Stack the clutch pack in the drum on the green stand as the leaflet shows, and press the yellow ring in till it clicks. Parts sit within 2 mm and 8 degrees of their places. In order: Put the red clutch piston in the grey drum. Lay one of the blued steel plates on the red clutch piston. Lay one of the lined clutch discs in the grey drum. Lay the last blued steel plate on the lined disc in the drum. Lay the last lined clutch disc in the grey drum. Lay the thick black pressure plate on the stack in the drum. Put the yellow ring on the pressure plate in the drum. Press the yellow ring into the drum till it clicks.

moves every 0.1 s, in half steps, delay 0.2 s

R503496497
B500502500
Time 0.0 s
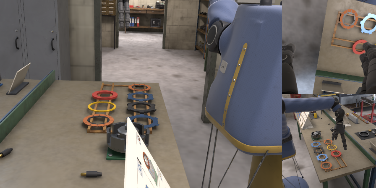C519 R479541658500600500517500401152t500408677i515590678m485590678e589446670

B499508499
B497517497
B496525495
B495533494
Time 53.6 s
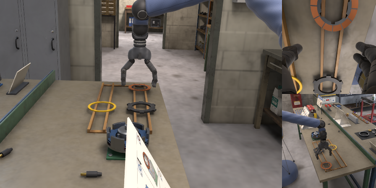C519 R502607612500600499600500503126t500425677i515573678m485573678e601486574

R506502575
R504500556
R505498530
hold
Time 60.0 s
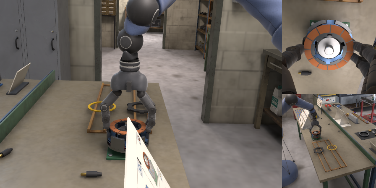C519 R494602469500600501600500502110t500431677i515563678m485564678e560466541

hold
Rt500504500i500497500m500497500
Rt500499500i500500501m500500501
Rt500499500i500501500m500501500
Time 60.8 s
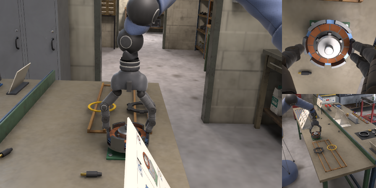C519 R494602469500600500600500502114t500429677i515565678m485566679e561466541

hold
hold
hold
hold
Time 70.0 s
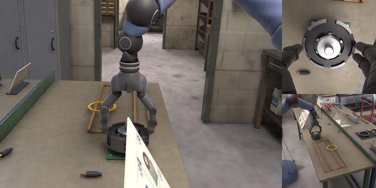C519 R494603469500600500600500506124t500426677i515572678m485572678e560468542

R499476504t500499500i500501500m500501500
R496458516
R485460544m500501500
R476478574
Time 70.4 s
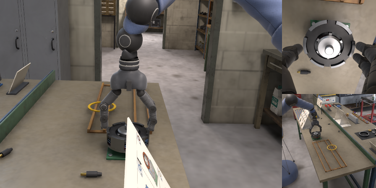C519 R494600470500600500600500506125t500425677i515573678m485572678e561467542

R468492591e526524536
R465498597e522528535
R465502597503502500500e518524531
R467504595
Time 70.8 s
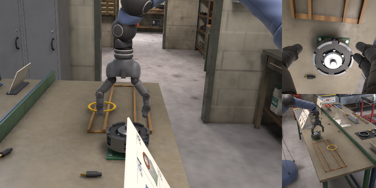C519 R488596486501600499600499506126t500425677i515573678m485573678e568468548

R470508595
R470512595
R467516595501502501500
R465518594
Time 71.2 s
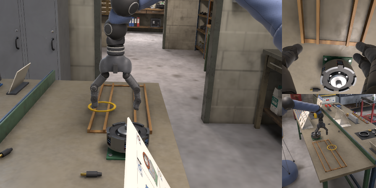C519 R481598507501600499600499505126t500425677i515573678m485573678e571472553

R467520595e493530516
R467520595
R468520594503502503500
R468516591
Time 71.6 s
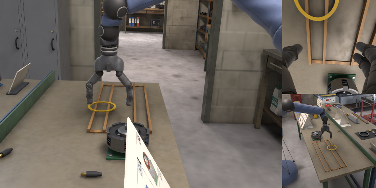C519 R473603527501600499600499504126t500425677i515573678m485573678e572476557

R471516586
R473514577
R477510561
R484506546
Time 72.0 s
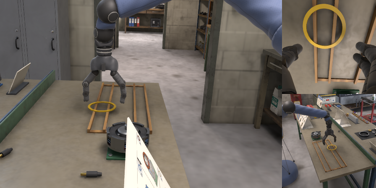C519 R466607546500600499600500503126t500425677i515573678m485573678e570480558

R493502524e487516502
Re492514503
hold
hold
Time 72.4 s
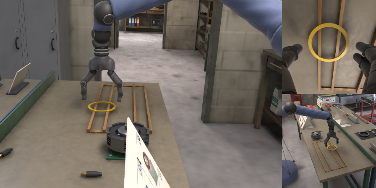C519 R463609555500600500600500503126t500425677i515573678m485573678e567482558

hold
hold
R501512499
R503528497
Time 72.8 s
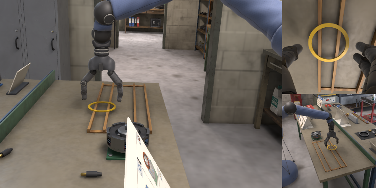C519 R463609555500600500600500503126t500425677i515573678m485573678e567483558

R503538497
R501534499
R501524499
R503514497t500505500i500496500m500497500
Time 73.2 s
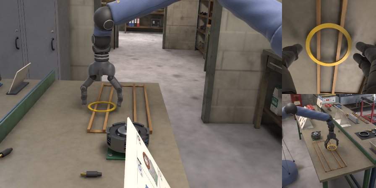C519 R462615555500600500600500503126t500425677i515573678m485573678e566485558

R503506497t500506500m500496500
R503502497i500496500m500496500
Rt500498500i500495500m500496500
Rm500496500
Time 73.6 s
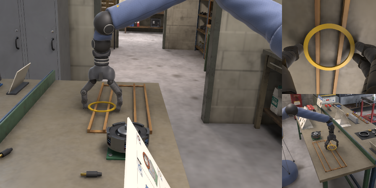C519 R462619555500600500600500503118t500429677i515570678m485570678e565487559

Ri500501500m500495500
Ri500502500m500495500
Rt500502500i500499500m500501500
Rt500506500i500496500m500498500
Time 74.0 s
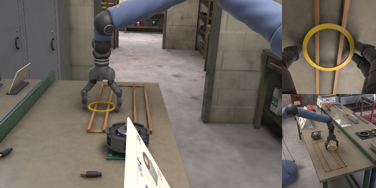C519 R463619555500600500600500503118t500427677i515568678m485566678e565487559

Rt500509501i500494501m500496501
Rt500507501i500495501m500494501
Rt500507501i500494501m500493501
Ri500494500
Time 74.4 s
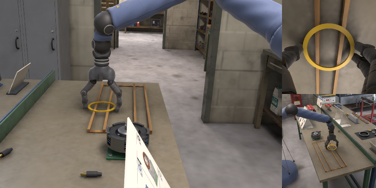C519 R462619555500600500600500503115t500429677i515566678m485566678e565487559

R501492499
R501478499i500495500m500494500
R503458497
R505434489
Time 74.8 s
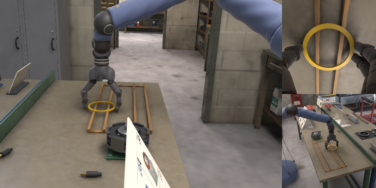C519 R462619555500600500600500503114t500429677i515565678m485565679e565487559

R511422477e511472491
R519426451e513474493
R527444426e513476493
R533462407e508482494
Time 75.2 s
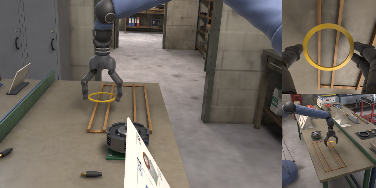C519 R464606552499600500600501503114t500429677i515565678m485565678e568481558

R536474402e506486494
R536480402e503490494
R537480400e498490493
R537480400e497488492
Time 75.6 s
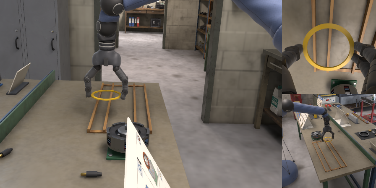C519 R471599533499600501600501503114t500429677i515565678m485565678e573476557

R537480400499500499500e494488489
R537484400e491490486
R537486400e488490486
R537490400
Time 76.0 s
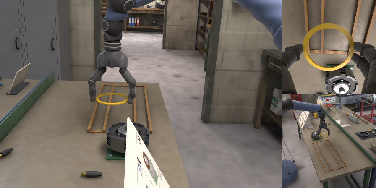C519 R478595513499600501600500503114t500429677i515565678m485565678e573472555

R539492399
R537496397
R536496399
R535498406e473496477
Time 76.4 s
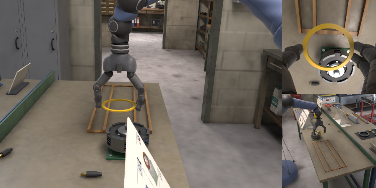C519 R486594492500600501600500503114t500429677i515565678m485565678e571468550

R531502413
R525518433
R516530454
R509534479
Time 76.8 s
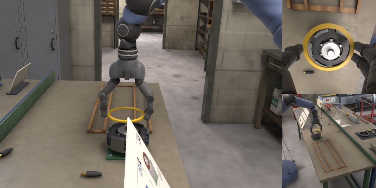C519 R493595473500600501600500503114t500429677i515565678m485565678e565465544

R505528491
R501514499
R501502499
hold
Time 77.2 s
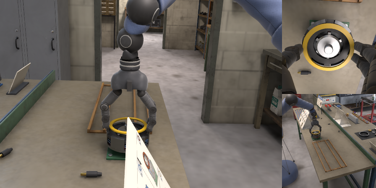C519 R495602469500600501600500503114t500429677i515565678m485565678e560467542

hold
hold
Rt500506500i500497500m500496500
Rt500502500i500499500m500499500
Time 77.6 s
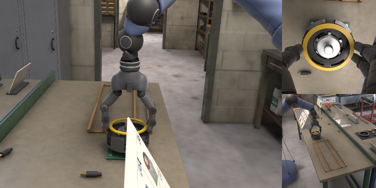C519 R494602469500600500600500503114t500429677i515565678m485565678e560467542

Rt500499500i500501500m500501500
Rt500498500i500502500m500502500
Rt500497500i500503500m500503500
Rt500496500i500505500m500505500
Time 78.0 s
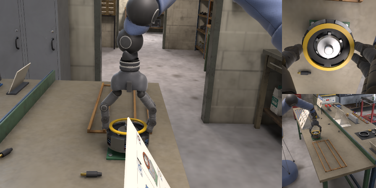C519 R494602469500600500600500503117t500427676i515567678m485566678e560467542

Rt500498500i500505500m500505500
hold
Rt500501500
Rt500501500
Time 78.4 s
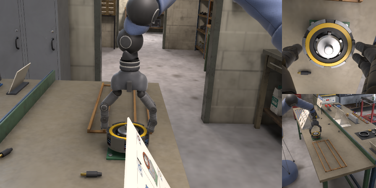C519 R494602469500600500600500503125t500424676i515571678m485571678e560467542

Rt500501500
hold
hold
Rt500509500i500492500m500492500
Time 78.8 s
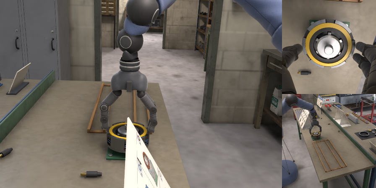C519 R494602469500600500600500503124t500426676i515572678m485572678e560467542

R500496497500500497500t500512500i500488500m500488500
Rt500511500i500488500m500488500
R501498499t500507500i500488500m500488500
Rt500504500i500495500m500495500
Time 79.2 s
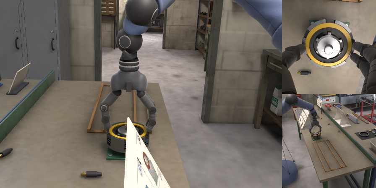C519 R494602469502600500600498503106t500435676i515563678m485563678e560467542

Rt500505500i500495500m500495500
R501498499t500507500i500496500m500496500
Rt500501501i500495500m500495500
Rt500516500i500483499m500483499
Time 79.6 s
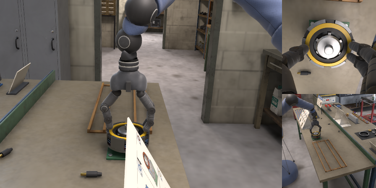C519 R494602469502600500600498503092t500441676i515555678m485555678e560467542

Rt500503500i500499500m500499500
Rt500512498i500493499m500493499
Rt500495499i500507500m500507500
Rt500495500
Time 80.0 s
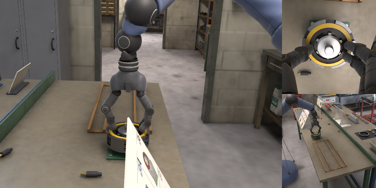C519 R494602469502600500600498503073t500451677i515546678m485546678e560467542

hold
hold
hold
R503500497
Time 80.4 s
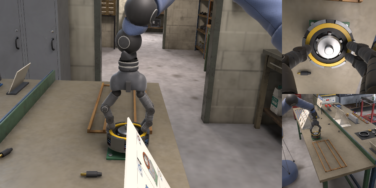C519 R494602469502600500600498503082t500447676i515551678m485551678e560467542

R503504497
R501506499
R501506499
R501508499
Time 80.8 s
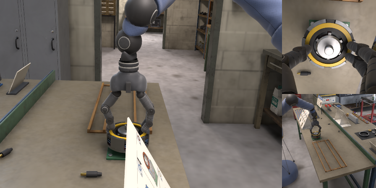C519 R494603469501600500600499503082t500447676i515551678m485551678e559467542

R501512499
R501514499m500501501
R504516498
R504520498t500498501i500500501
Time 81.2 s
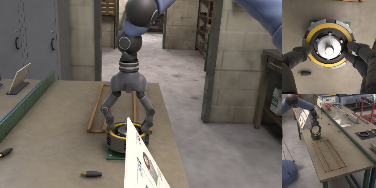C519 R494603469501600500600499503082t500447676i515552678m485552678e559467542

R503522500
R501524499
R504526498m500500501
R504530498t500497501
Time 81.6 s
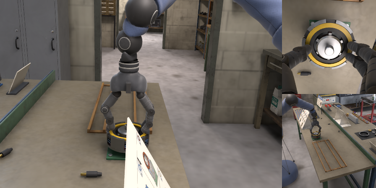C519 R494603469501600500600499503082t500448676i515552678m485552678e559468542

R504532498
hold
Rt500496501
R504526498t500496502
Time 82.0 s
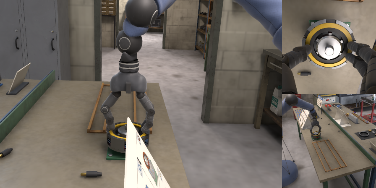C519 R494603469501600500600499503082t500448676i515552678m485552678e559468542

R504520498
R504514498
R504510498t500495501
R503506497e493512504
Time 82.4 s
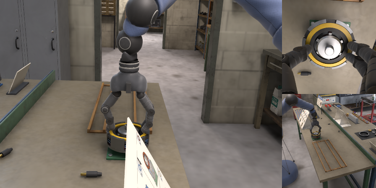C519 R494603469500600500600500503082t500448677i515552678m485552678e559468542

R503504497
R503502497m500500501
R503498497t500494500
R501494499
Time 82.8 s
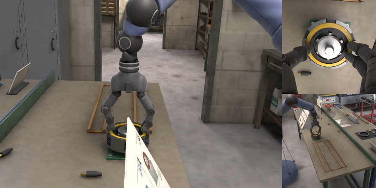C519 R494603469500600500600500503082t500448677i515552678m485552678e560468542

R501492499
R501492499m500500499
hold
Rt500502499
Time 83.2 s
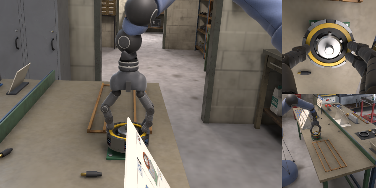C519 R494602469501600500600499503087t500443677i515552679m485552679e560468542

R503498497t500504500
Rt500504500
Rt500502500
hold
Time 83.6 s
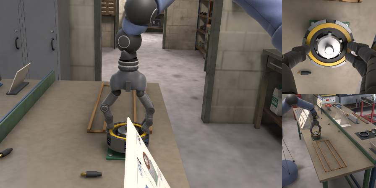C519 R494602469502600500600498503085t500445677i515552679m485552678e560467542

hold
hold
hold
hold
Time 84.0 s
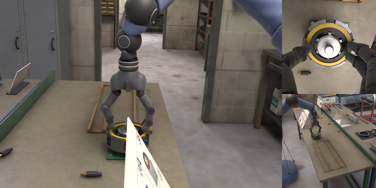C519 R494602469502600500600498503083t500446677i515552679m485552678e560467542

R503472497t500491500i500509500m500509500
R503444497t500483500i500517500m500517500
R503420497t500476500i500524500m500524500
R501412496t500477500i500525500m500526500
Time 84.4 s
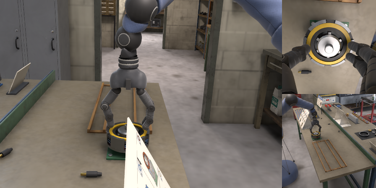C519 R494599469502600500600498503093t500441677i515557679m485557678e561467542

R500412497t500481500i500518500m500518500e532472498
R500420497i500513499m500513499
R501432499t500492499i500507499
R501444499
